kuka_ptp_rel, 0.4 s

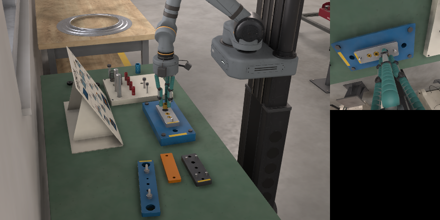R joints -79 98 42 126 -4 15 -57, 376 57 87, 0 0 -100, 57 -82 0, 23. Torso joints 854. Base. Camera 685 1518 879, -18 -86 -48, -98 20 1

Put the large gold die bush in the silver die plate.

PTP_REL {A1 -0.01, A2 0.01, A3 0.66, A4 -0.17, A5 0.20, A6 -0.54, A7 0.08}
GRIP(17.7)
